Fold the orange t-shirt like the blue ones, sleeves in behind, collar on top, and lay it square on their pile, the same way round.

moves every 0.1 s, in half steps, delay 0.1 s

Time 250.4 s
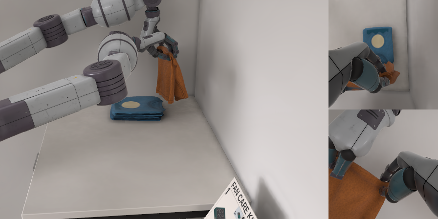C523 R510629688563572528566431530001t521551651i531573654m506573654e463611547 L501629721555572542557431544003t525453653i530428654m506430653e388604681

R498504504502512496500e492522521 L511502505504508497500
R498502504500510496500 L511502505502508496500m501508497e503496499
R499504502499508497500e493514519 L511504505502508496500
R498498504501508498500 L509498504502508496500
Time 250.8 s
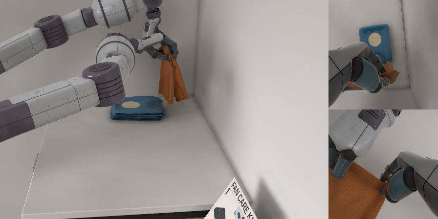C523 R510630688567570524566429524001t521551651i531573654m506573654e461614552 L504630723559570540558429539003t525453653i530428654m506430653e388604681

R496502503501508498500 L507502504501508498500i500520492
R499502502501506498500 L507502504501506498500
R501502503501504498500 Lt500471487
R500500500 Li498519492
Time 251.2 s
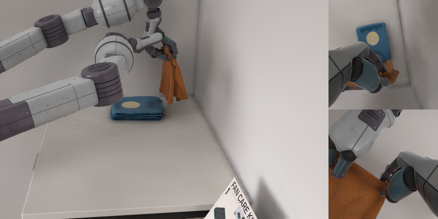C523 R510630689569570521566428521001t520551651i531573654m506573654e459615555 L505630723562569537559428536003t526453653i531429654m506431653e389604681

hold
hold
hold
hold
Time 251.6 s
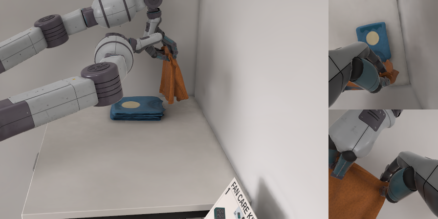C523 R510630689569569521566428520001t520551651i531573654m506573654e459615555 L505630723562569538559428536003t526453653i530429654m506431653e388604681

hold
R500500500
hold
hold
hold
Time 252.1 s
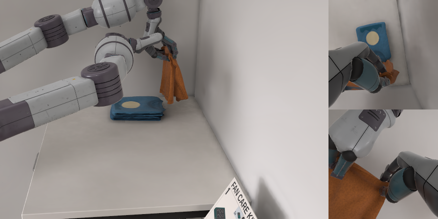C523 R510630689569569521566428520001t520551651i531573654m506573654e459615556 L505630723562569538559428536003t526453653i530429654m506431653e388604681

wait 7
R500504500 L500504500
R500508500 L500508500
R500514500 L500512500500502500500
R500514500 L500514500
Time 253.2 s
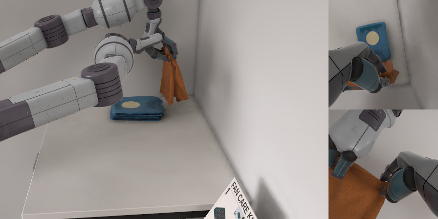C523 R510631689569569521566428520001t520551651i531573654m506573654e459616556 L505631723562569538559428536003t526453653i530429654m506431653e388604681

R499516497 L498516499
R499518497 L498518499500502500500
R496522498 L496520500
R496524498 L496524500500502500500
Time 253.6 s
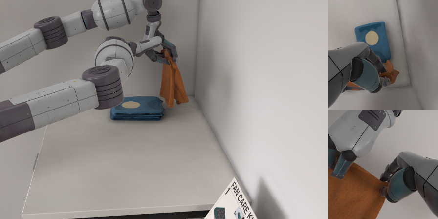C523 R510634689569569521566428520001t520551651i531573654m506573654e460618555 L505634723562569537560428535003t526453653i530429654m506431653e387606683

R494526499499500502500e502508501 L494528499499502502500
R490528497499502502500e500504500 L490528497499502502500
R484528496499502502500 L486528497499504502500
R479528496498504504500 L479526498499504502500
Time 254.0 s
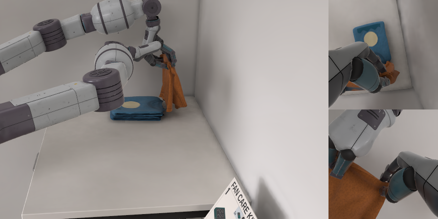C523 R509640688569570520567428520001t520551651i531573654m506573654e460620555 L504640723562570536561428534003t526453653i530429654m506431653e385609685

R475528496 L475528496498504504500
R473526495498502504500 L470528496498506504500
R471526495500502504500 L471526495496508504500e468506520
R469524495499502506500 L469524495496506504500e468506520
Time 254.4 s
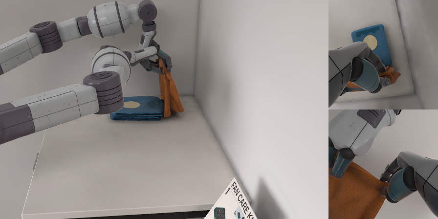C523 R504646687568571519569430520001t520551651i531573654m506573654e460623556 L499645722562571533563430533003t526453653i530428654m506431653e379613690

R469524495497502505500 L469522495498506504500
R470524496498502504500 L470524498497506505500
R472522497498502504500e497504505 L474522498
R475520496498502504500e496502507 L477520497497504505500
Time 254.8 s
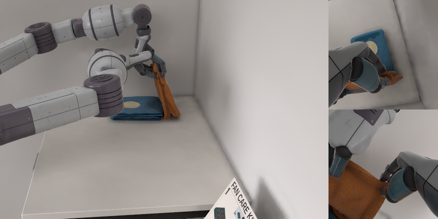C523 R497651686565574517571432519001t520551651i531573654m506573654e460625556 L492650721561573529567432531002t526453653i530428654m506431653e373615694

R478516495498502504500e497504505 L478518495
R479516496e498506504 L479514496498502504500
R483514498501502503500 L480514499498502504500
R485512499 L485512499498504504500
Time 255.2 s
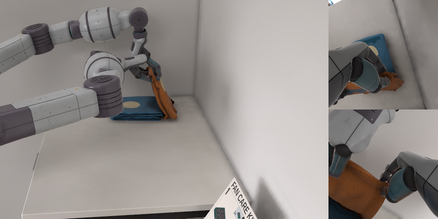C523 R493655685564575516573434519001t520551651i531573654m506573654e460626557 L488654720560575527569434531002t526453653i530428654m506431653e369616696

R487510498499500502500 L487510498498502504500
R490510497499500502500 L489508499
R492508498 L492506498499502502500
R492506498499500502500 L492506498499502502500
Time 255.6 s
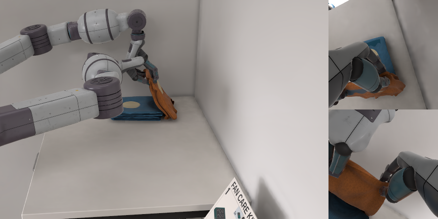C523 R490657685563576516574435519001t520551651i531573654m506573654e459627557 L485656720559577525571436531002t526453653i530428654m506431653e367618697

hold
hold
L500500500
hold
hold
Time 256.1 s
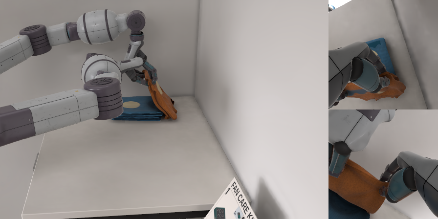C523 R489658685562577516574436519001t520551651i531573654m506573654e459628558 L484657719558577525571437530002t526452653i530428654m506431653e366618697

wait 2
R496502500 L496502500
R491506500 L492506498
R489508499499502502500 L489508499499502502500
R487510498 L489508499
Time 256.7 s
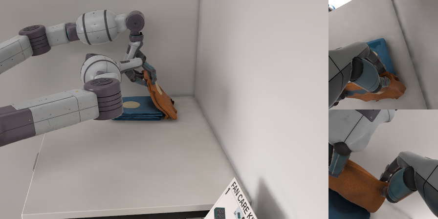C523 R488659685562577515574436519001t520551651i531573654m506573654e459628558 L483658719558577525571437530002t526452653i530428654m506431653e365618698

R487512498501500503500 L487510498500502504500
R483514498500500504500 L483514498
R481514497 L481516497498502504500
R479516498498502504500e496502503 L479518498498502504500
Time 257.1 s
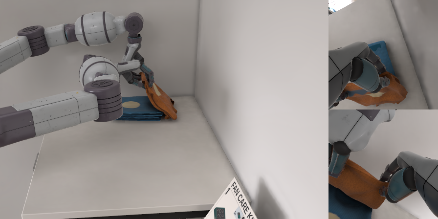C523 R485661684561578515576438518001t520551651i531573654m506573654e459630558 L480661719557579524573438529002t526452653i530428654m506431653e363619699

R477520497498502504500e496502503 L475520496498502504500
R473522495498502504500 L472522497498502504500
R469526495497502505500 L470524496497502505500
R468526497 L470524496497502505500
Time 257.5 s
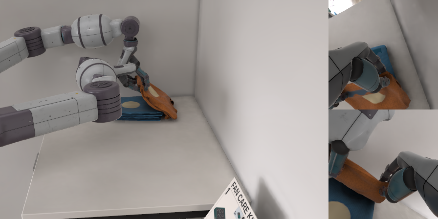C523 R479665683559580513578440518001t520551651i531573654m506573654e458631559 L474665718555580522575441529002t526452652i530428654m506431653e359621701

R468526497499502506500 L467526495497502505500
R467528495499502506500 L464528495497502505500
R464528495499502506500e496512509 L464530495497502505500e471506508
R464528495m501490496e496510509 L466530496497502505500
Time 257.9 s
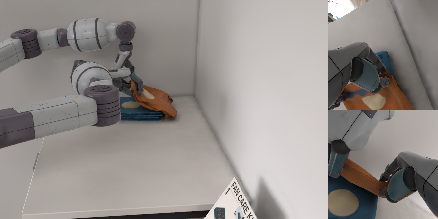C523 R472671682556582512580443518002t520551651i531573654m506573654e458635561 L467671717552583520577444529002t526452652i530428654m506431653e353624703

R467528495498502504500e494512508 L467528495
R469526495498502504500 L469526495500502504500
R470524496498502504500 L470524496500502504500
R470526496498500504500 L470524496497502505500
